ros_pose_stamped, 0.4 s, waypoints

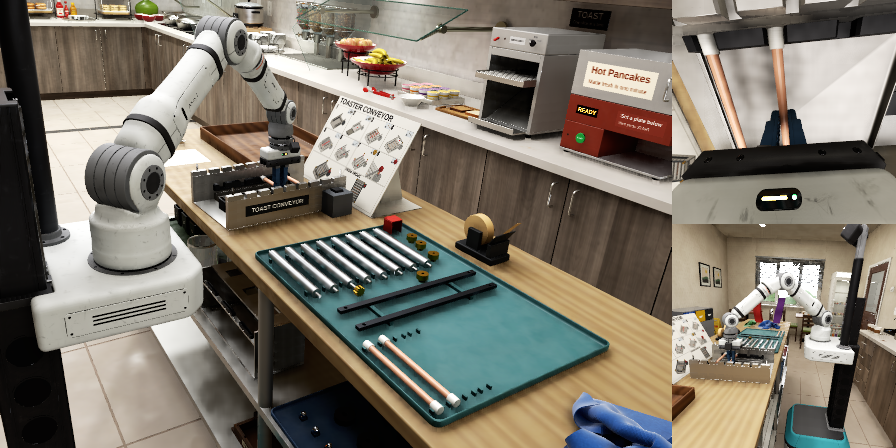R 570 393 54, 0 0 -100, -100 -8 0, 11. Base. Camera -152 -1054 635, 50 77 -39, 85 -52 6
pose: {position: {x: 0.5697, y: 0.3933, z: 0.0541}, orientation: {x: -0.737, y: 0.676, z: 0.001, w: 0.002}}
gripper: {position: 0.0112}
base: {forward: 0.0000, left: 0.0000, turn_left: 0.000}

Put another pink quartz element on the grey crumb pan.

pose: {position: {x: 0.5698, y: 0.3934, z: 0.0538}, orientation: {x: -0.737, y: 0.676, z: 0.001, w: 0.002}}
gripper: {position: 0.0212}
base: {forward: 0.0001, left: 0.0000, turn_left: 0.000}
